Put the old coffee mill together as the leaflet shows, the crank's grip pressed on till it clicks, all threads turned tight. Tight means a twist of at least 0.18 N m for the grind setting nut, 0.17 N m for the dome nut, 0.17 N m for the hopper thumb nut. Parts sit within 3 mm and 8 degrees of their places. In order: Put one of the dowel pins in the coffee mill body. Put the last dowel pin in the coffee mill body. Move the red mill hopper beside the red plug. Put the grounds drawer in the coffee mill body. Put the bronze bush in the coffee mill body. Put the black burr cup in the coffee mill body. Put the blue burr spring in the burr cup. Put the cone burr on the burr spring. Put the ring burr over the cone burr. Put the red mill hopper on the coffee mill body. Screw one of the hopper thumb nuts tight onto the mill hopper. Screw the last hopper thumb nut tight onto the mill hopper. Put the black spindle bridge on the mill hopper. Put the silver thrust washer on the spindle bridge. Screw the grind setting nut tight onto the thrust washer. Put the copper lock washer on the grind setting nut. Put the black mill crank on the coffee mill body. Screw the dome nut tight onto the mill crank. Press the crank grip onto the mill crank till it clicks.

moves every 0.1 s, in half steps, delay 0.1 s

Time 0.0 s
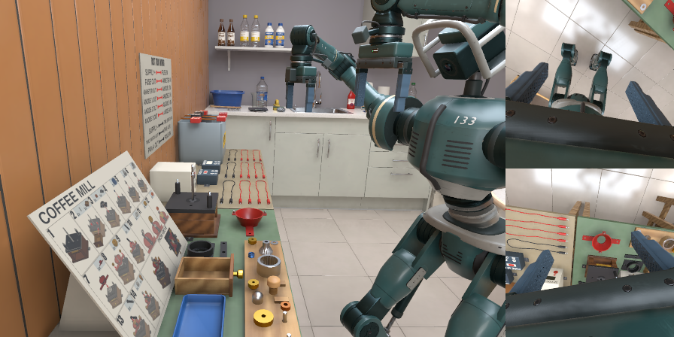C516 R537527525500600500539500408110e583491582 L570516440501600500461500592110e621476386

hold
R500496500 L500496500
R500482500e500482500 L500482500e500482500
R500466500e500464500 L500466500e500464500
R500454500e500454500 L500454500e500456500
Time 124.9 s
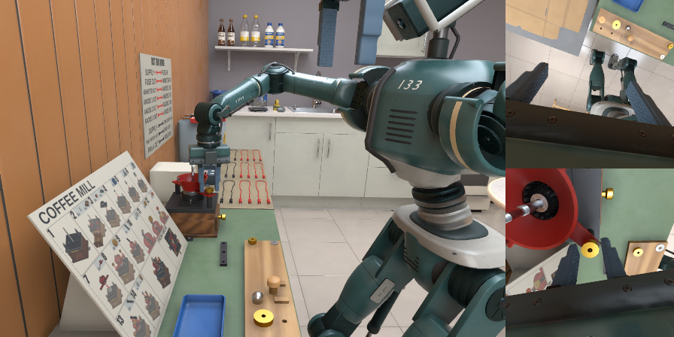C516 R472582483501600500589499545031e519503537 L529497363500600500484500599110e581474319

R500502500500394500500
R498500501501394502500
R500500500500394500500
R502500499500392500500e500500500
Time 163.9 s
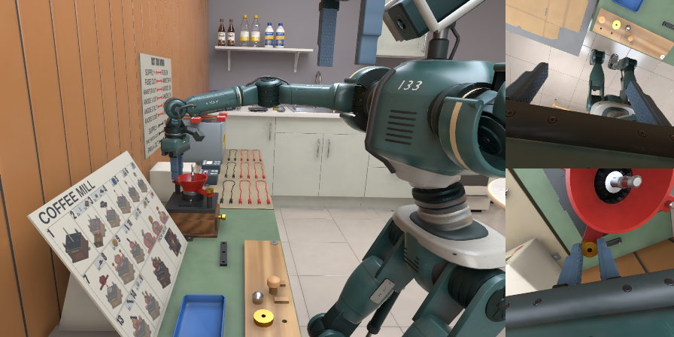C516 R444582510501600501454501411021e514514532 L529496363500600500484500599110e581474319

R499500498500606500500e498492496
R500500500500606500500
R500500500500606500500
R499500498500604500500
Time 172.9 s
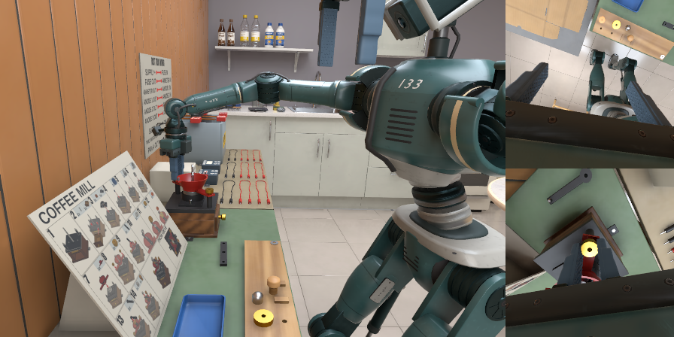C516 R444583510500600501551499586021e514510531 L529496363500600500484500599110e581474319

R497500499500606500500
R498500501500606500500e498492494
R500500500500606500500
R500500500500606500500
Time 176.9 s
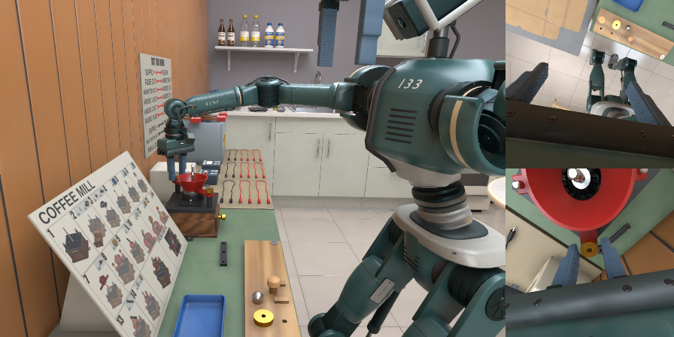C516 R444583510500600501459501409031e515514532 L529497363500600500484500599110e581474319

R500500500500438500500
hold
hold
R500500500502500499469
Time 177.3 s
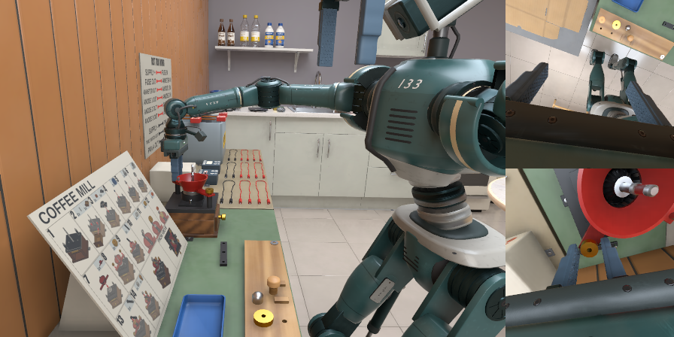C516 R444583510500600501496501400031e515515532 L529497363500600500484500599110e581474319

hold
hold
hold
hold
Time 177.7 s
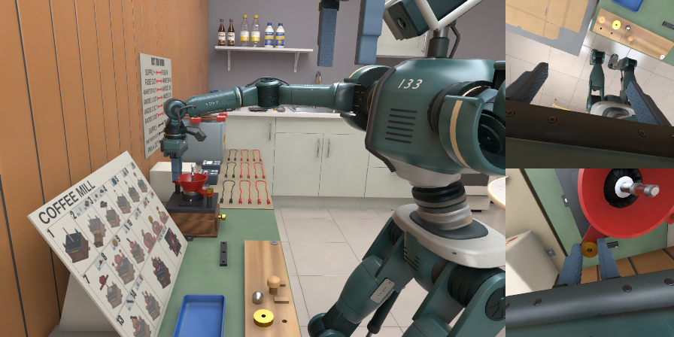C516 R444583510501600502496502400021e514515532 L529497363500600500484500599110e581474319

hold
R499500498498544501500e499492498 Le501500502
R499500498498590501500
R499500498498606501500
R499500498500604500500
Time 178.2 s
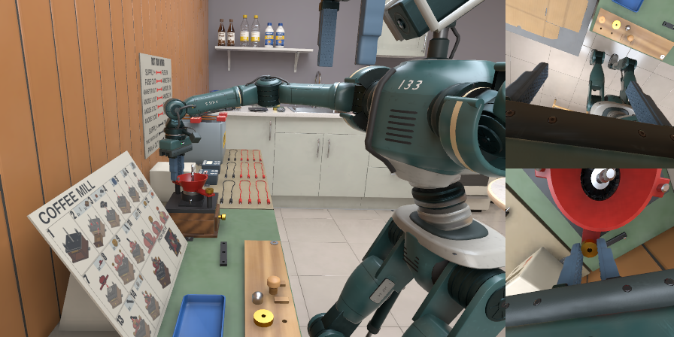C516 R444583510501600501438502422021e514514531 L529496363500600500484500599110e581474319

R499500498500606500500
R499500498501606502500
R499500498501606502500
R499500498498606501500
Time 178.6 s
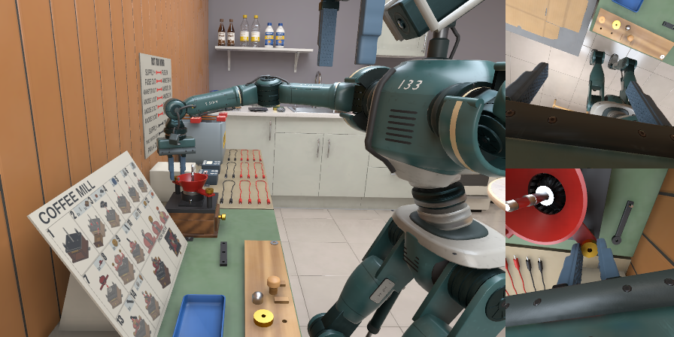C516 R444583510501600501402501480021e514513531 L529496363500600500484500599110e581474320

R499500498498606501500e499490498
R499500498500606500500
R499500498500606500500
R499500498501606502500
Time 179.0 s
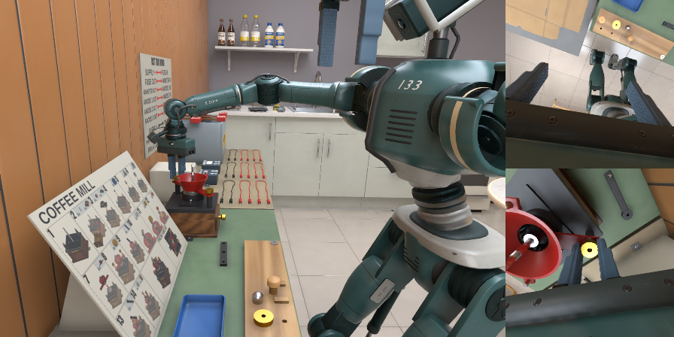C516 R444583510501600501418500557021e514512531 L529497363500600500484500599110e581474320

R499500498501606502500
R499500498500606500500
R499500498500606500500
R499500498500606500500
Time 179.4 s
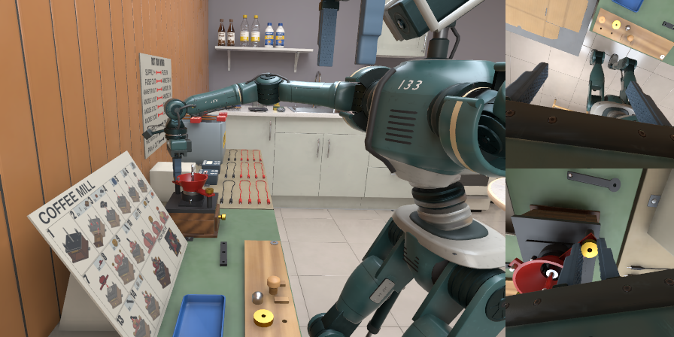C516 R444583510501600501484499599021e514511531 L529496363500600500484500599110e581474320

R499500498500606500500
R499500498500604500500
R499500498500606500500
R499500498500606500500e498488494
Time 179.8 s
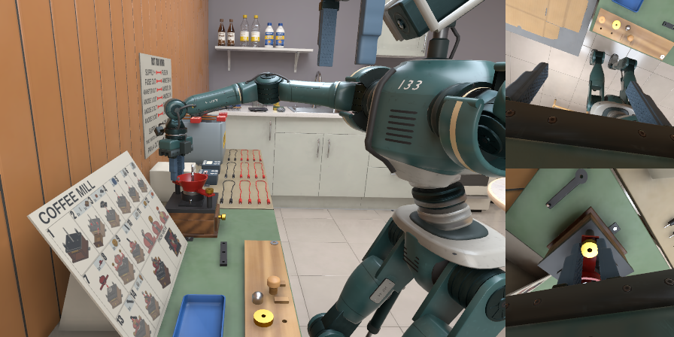C516 R444583510500600501559499581021e514511531 L529496363500600500484500599110e581474320

R499500498500606500500
R499500498500606500500
R499500498500606500500
R499500498500606500500
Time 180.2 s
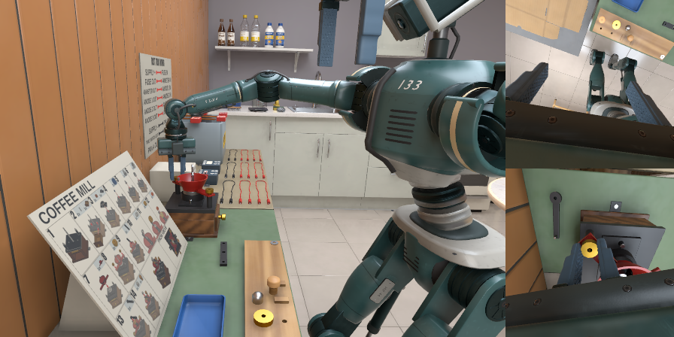C516 R444583510500600501599500514021e514509530 L529496363500600500484500599110e581474320

R499500498500606500500
R499500498500606500500
R499500498500606500500
R499500498500600500510
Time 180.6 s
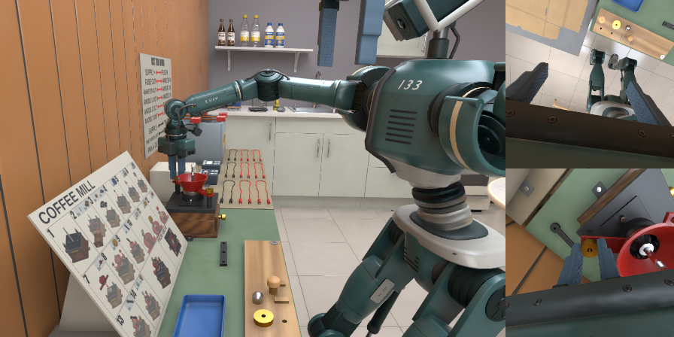C516 R444583510500600501579500438021e514508530 L529496363500600500484500599110e581474320

R499500498500562500500
R501500502
hold
R501500502500492500500
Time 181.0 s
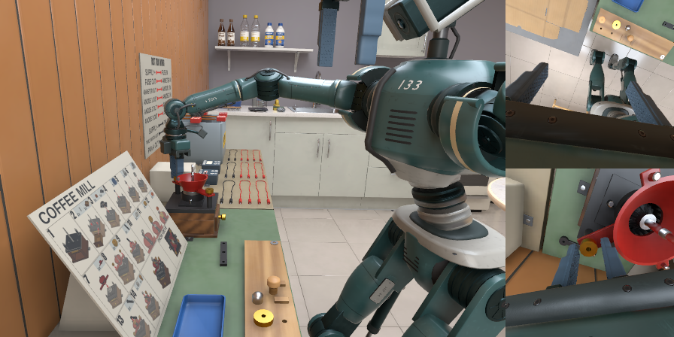C516 R444583510500600501560501420031e514508530 L529496363500600500484500599110e581474319

R500500500500456500500
R500500500502416499500
R501500502502396499500
R498500501500394500500e500502500
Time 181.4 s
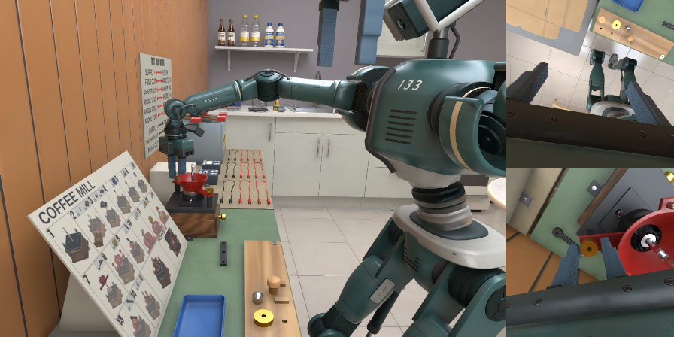C516 R444583510500600502592500460031e514509530 L529497363500600500484500599110e581474320

R500500500500394500500
R500500500500394500500
R500502500500396500500
R500500500500394500500
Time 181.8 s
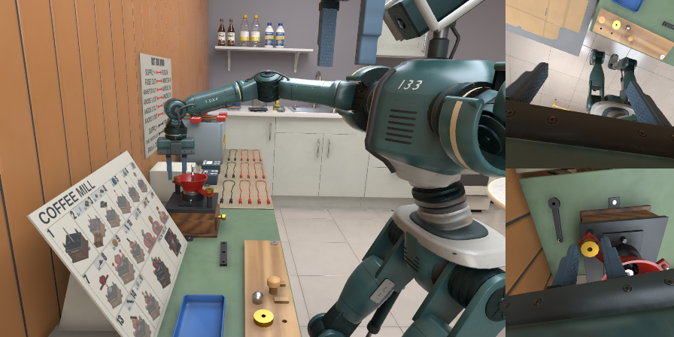C516 R443583510500600501593500538031e514510531 L529497363500600500484500599110e581474319

R500500500500394500500
R500500500500394500500
R500500500500394500500
R500500500500394500500e500500500
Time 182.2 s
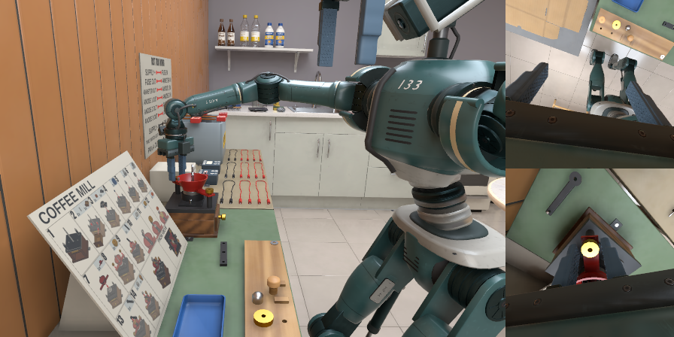C516 R444583510500600501537499593031e514511531 L529497363500600500484500599110e581474319

R500500500500394500500
R499500498500394500500
R500500500500394500500
R501500502500396500500
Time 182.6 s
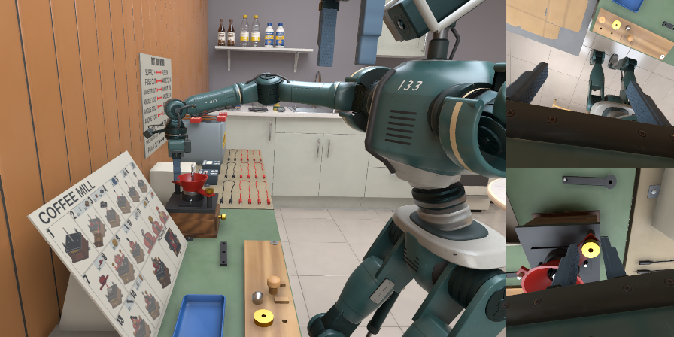C516 R444583510500600501458499591031e514512531 L529496363500600500484500599110e581474320

R500500500500396500500
R500500500500394500500
R500500500500394500500e500500500
R500500500500396500500
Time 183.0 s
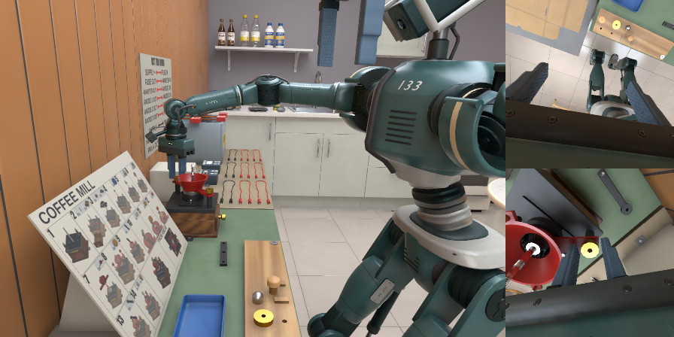C516 R444583510500600501406500534031e514513532 L529496363500600500484500599110e581474320

R500500500500394500500
R500502500500394500500
R500500500500394500500
R500500500500394500500
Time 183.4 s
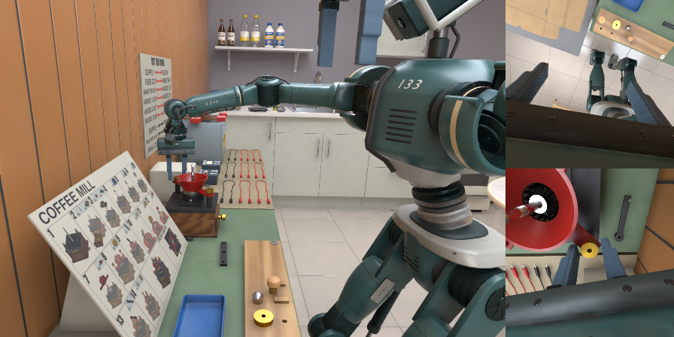C516 R444583510500600501410501456031e514514532 L529497363500600500484500599110e581474319

R500500500500394500500
R500500500502396499500e498498496
R500500500502394499500
R500500500500402500500
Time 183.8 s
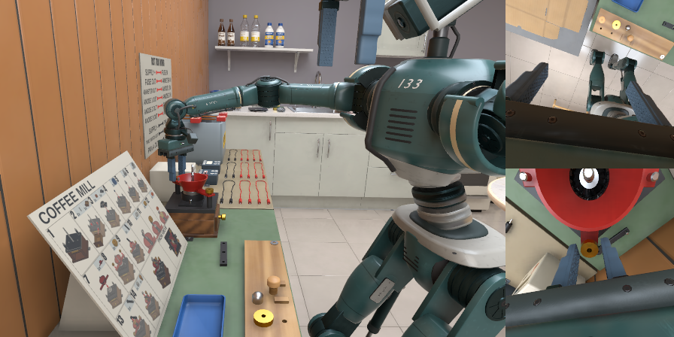C516 R444583510500600501478501402031e514514532 L529496363500600500484500599110e581474319

R501500502500440500500
R500500500500478500500
hold
R499500498500500500469
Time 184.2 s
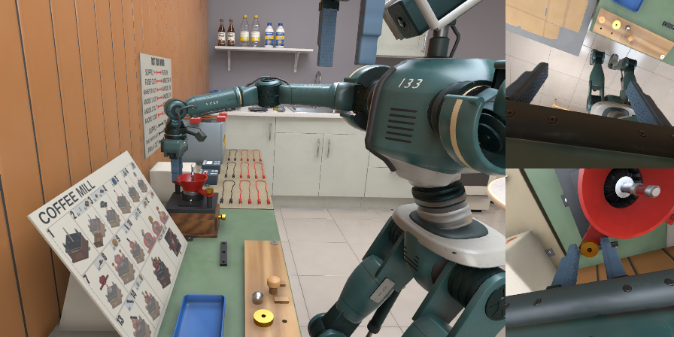C516 R444583510500600501496501400031e514514532 L529497363500600500484500599110e581474319

hold
hold
hold
hold
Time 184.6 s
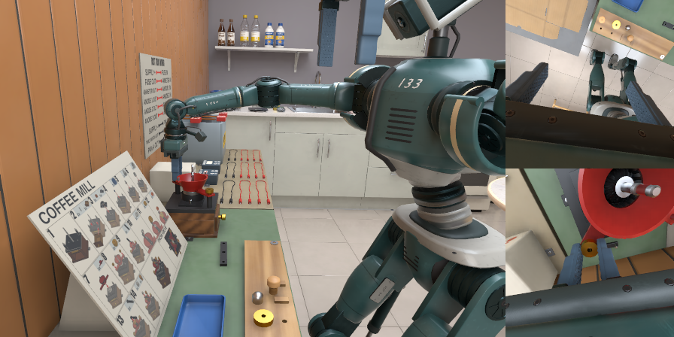C516 R444583510500600501496501400021e514514532 L529496363500600500484500599110e581474319

hold
R500500500500544500500
R500500500500590500500
R499500498500606500500
R499500498500604500500
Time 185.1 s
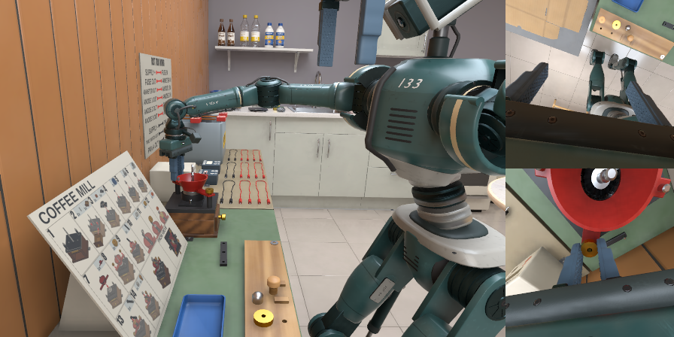C516 R444583510501600501446501416021e514514532 L529496363500600500484500599110e581474319

R499500498500606500500e499490498 Le501500502
R499500498500606500500
R499500498500604500500
R499500498500606500500
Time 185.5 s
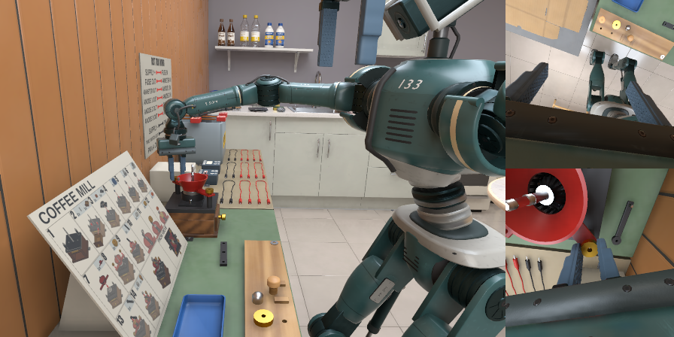C516 R444583510501600501402501479021e514513531 L529496363500600500484500599110e581474319

R499500498500606500500
R499500498501606502500
R499500498501606502500
R499500498500606500500
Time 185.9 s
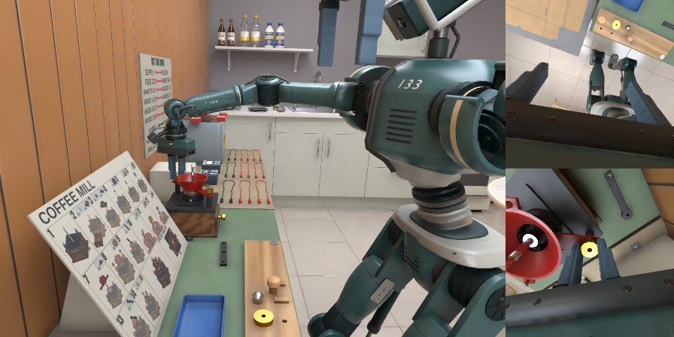C516 R444583510501600501417500556021e514513531 L529496363500600500484500599110e581474319

R499500498498606501500e499490498
R499500498501606502500
R499500498501608502500
R499500498500606500500
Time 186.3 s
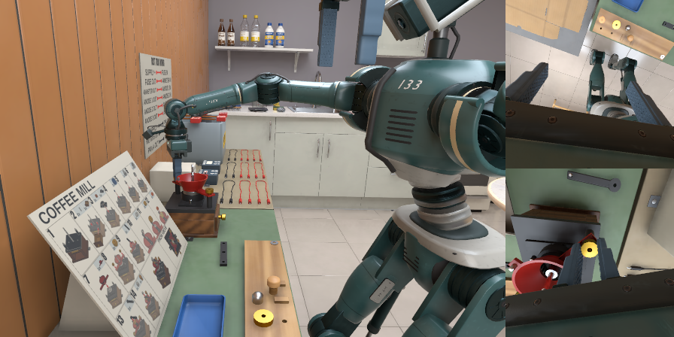C516 R444583510500600501483499599021e514511531 L529497363500600500484500599110e581474320

R499500498500606500500
R499500498500602500500
R500500500500464500500
hold
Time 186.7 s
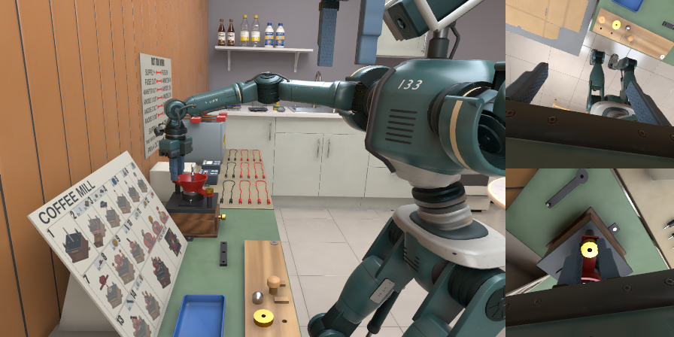C516 R444583510501600501526499597021e514511531 L529496363500600500484500599110e581474320

hold
hold
hold
R500500500500516500500
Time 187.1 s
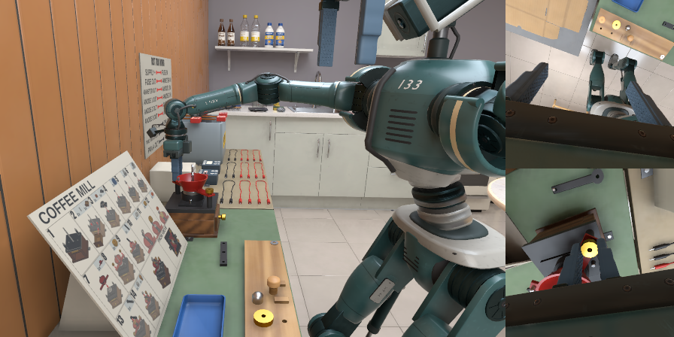C516 R444583510500600501506499600021e514511531 L529496363500600500484500599110e581474320

R500500500500530500500
R500500500500536500500
R500500500500536500500
R500500500500526500500
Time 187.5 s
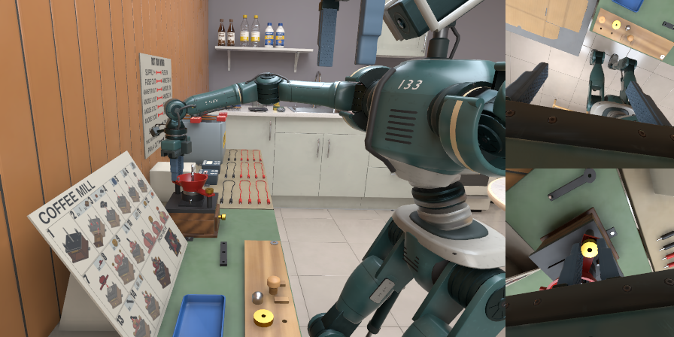C516 R444583510501600501530499595021e514511531 L529497363500600500484500599110e581474320

R500500500500518500500
R500500500500514500500
R500500500500512500500
R500500500500512500500
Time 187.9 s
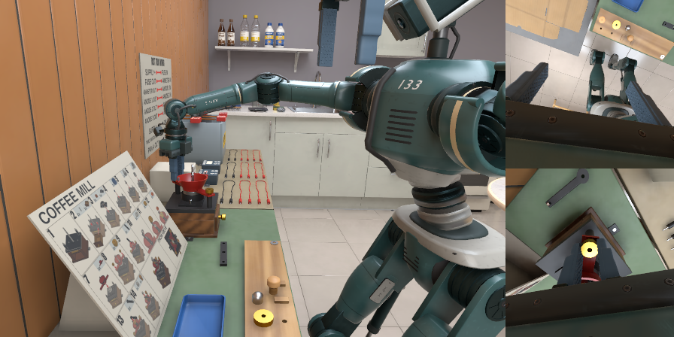C516 R444583510501600501540499592021e514511531 L529497363500600500484500599110e581474320

R500500500500514500500
R500500500500498500500
hold
hold
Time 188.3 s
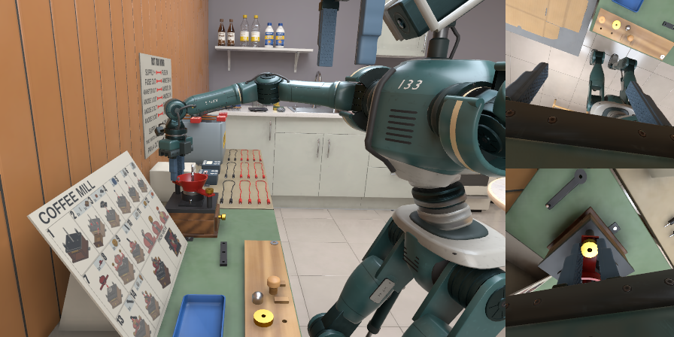C516 R444583510501600501542499591021e514511531 L529497363500600500484500599110e581474320

hold
hold
R500500500500518500500
R500500500500536500500
R500500500500546500500
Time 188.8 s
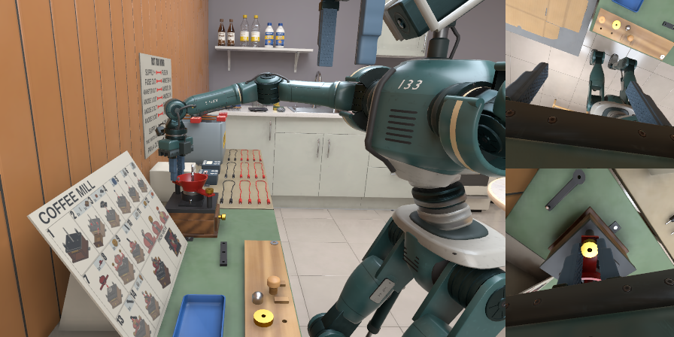C516 R444583510501600501553499585021e514511531 L529497363500600500484500599110e581474320

R500500500500546500500
R500500500500546500500
R500500500500544500500
R500500500500528500500
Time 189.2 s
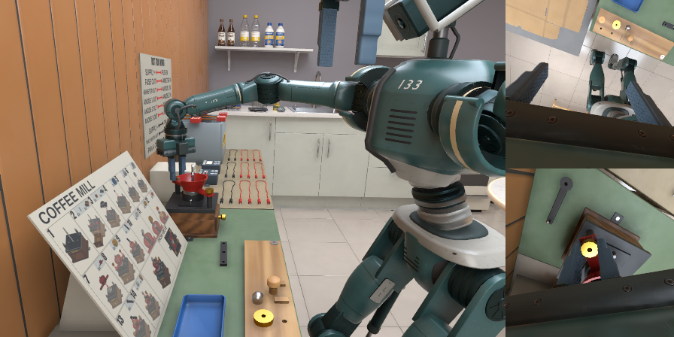C516 R444583510501600501578499563021e514511531 L529497363500600500484500599110e581474320

hold
hold
R500500500500518500500
R500500500500534500500
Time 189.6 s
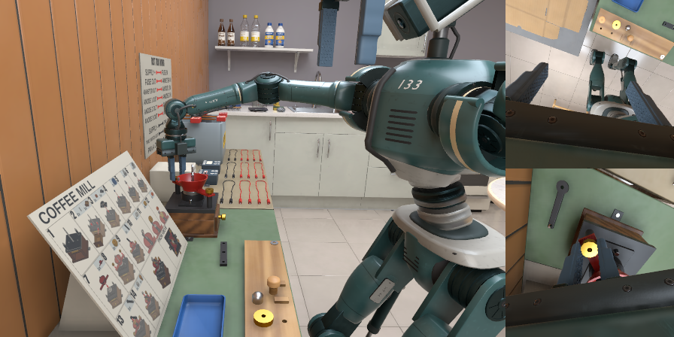C516 R444583510501600501585499553021e514511531 L529497363500600500484500599110e581474320

R500500500500540500500
R500500500500542500500
R500500500500542500500
R500500500500540500500
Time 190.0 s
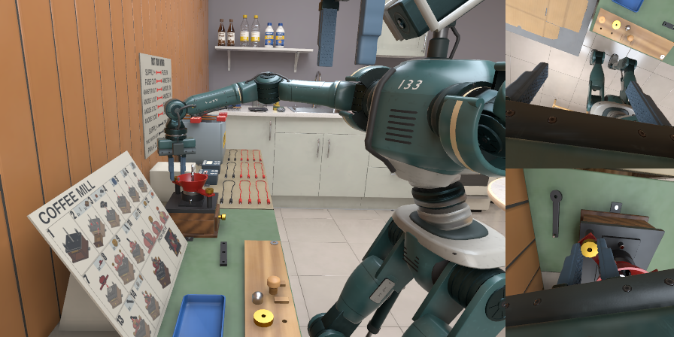C516 R444583510500600501596499530021e514511531 L529497363500600500484500599110e581474320

R500500500500526500500
hold
hold
R500500500500502500511
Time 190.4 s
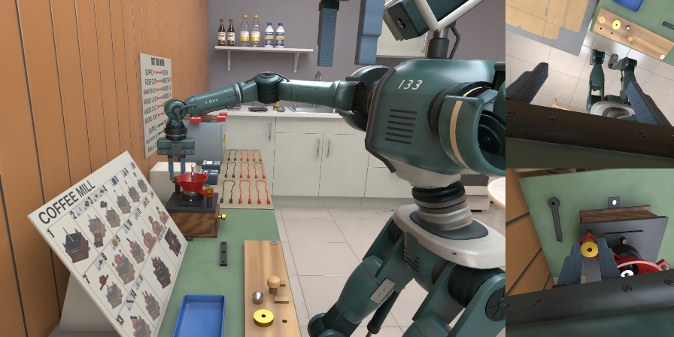C516 R444583510500600501598499519022e514511531 L529497363500600500484500599110e581474320

hold
hold
hold
R500500500500494500500
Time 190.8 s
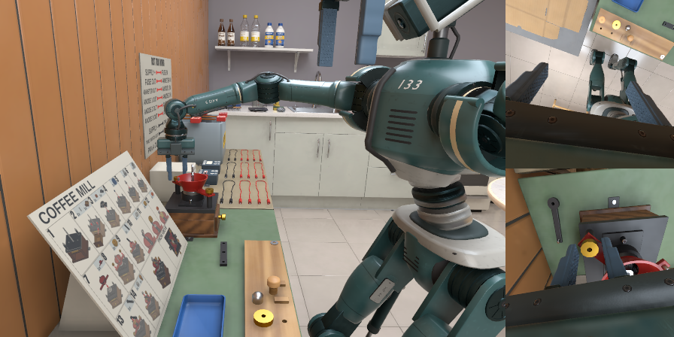C516 R444583510500600501598499519033e514511531 L529497363500600500484500599110e581474320

R500500500500458500500
R500500500500420500500
R500500500500404500500
R500500500500402500500
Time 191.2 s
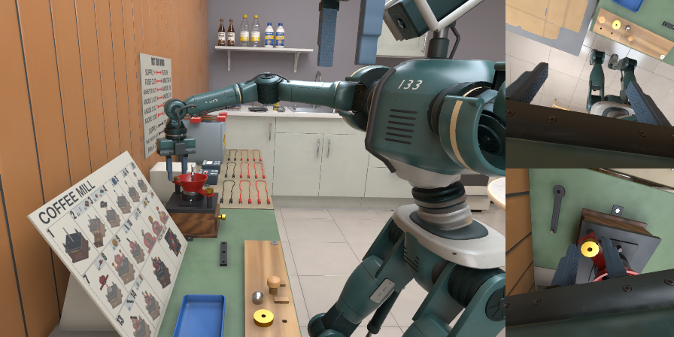C516 R444583510501600501578499563033e514511531 L529497363500600500484500599110e581474320

R500500500500400500500e497498497
R500500500500400500500
R500498500500400500500
R500500500500400500500
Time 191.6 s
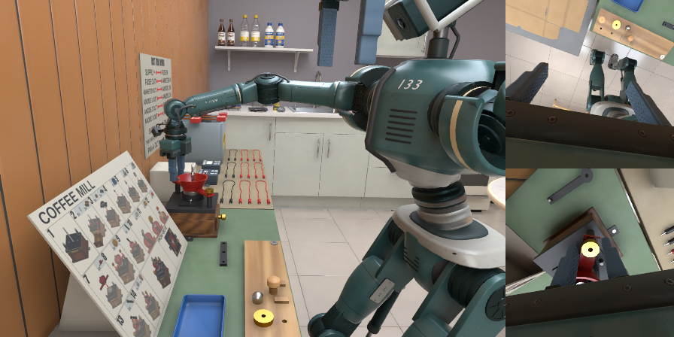C516 R444583510501600501504499600033e514512531 L529497363500600500484500599110e581474320

R500500500500402500500
R500502500500402500500
R500500500500400500500
R501496502500406500500
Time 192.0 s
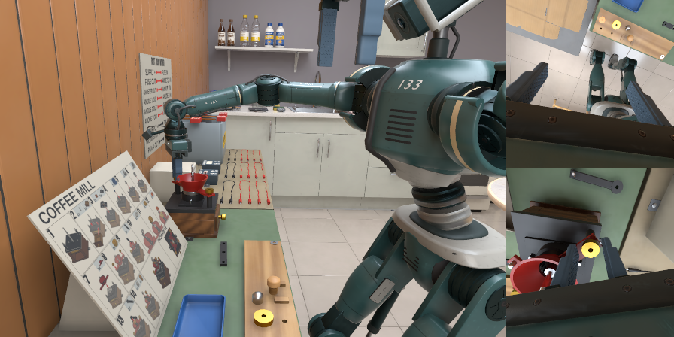C516 R444583510501600501442499581033e514513531 L529497363500600500484500599110e581474320

R500474500500442500500
R500448500500480500500
R500420500
R501404497
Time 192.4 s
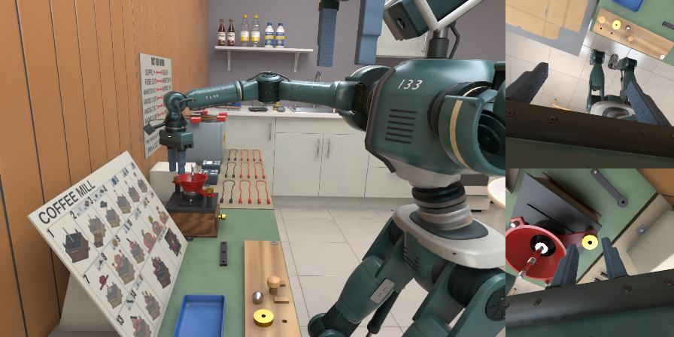C516 R444570510500600501423499563033e515509533 L529497363500600500484500599110e581474320

R505410487500496500500e506452498
R509430475500492500500e505462496
R514460462499488498500e502478495
R520490448499484498500
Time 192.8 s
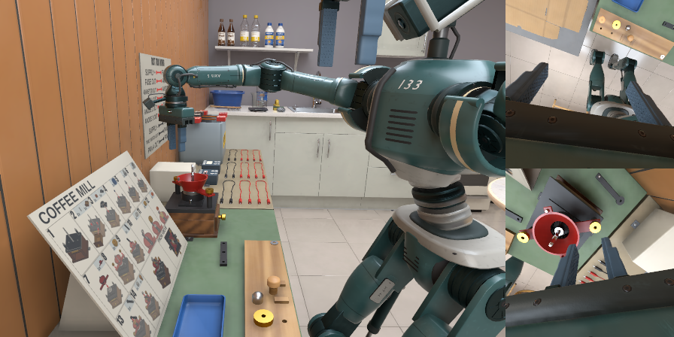C516 R446557503500600501418500558033e516501532 L529497363500600500484500599110e581474320

R526520433500478500500
R531542422500474500500
R535558423500472500500
R536566424500474500500
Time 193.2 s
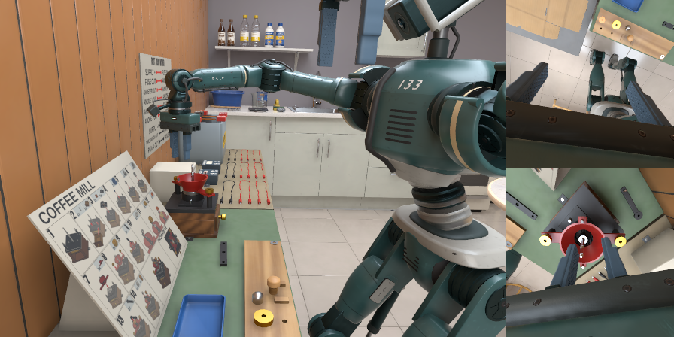C516 R452565489500600501410499543033e515503531 L529497363500600500484500599110e581474320

R538568430500474500500
R542568435500474500500
R548568439499474498500
R553568441497474499500
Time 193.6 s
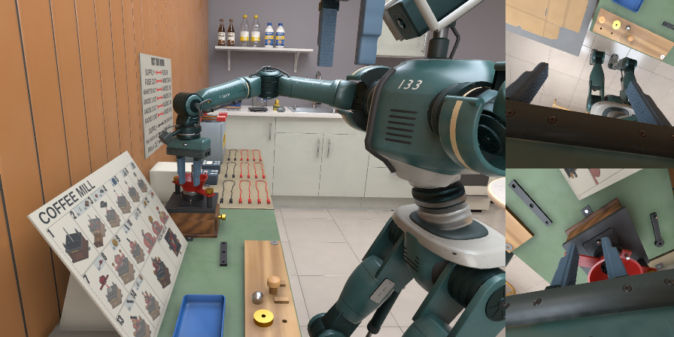C516 R463582473500600501402500521033e513508527 L529497363500600500484500599110e581474320

R557568444498476501500
R559568445500476500497e490522480
R560568447500474500497e489522474
R559568449500474500500e488522472
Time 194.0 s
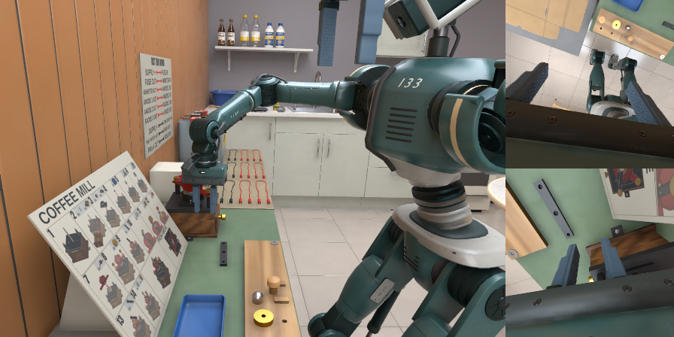C516 R477597461500600501400500502030e511513523 L529497363500600500484500599110e581473319

R553568456500478500500e492532475
R544564464500482500500e492536475
R529554477498490501500e495526483
R515538489499496498500
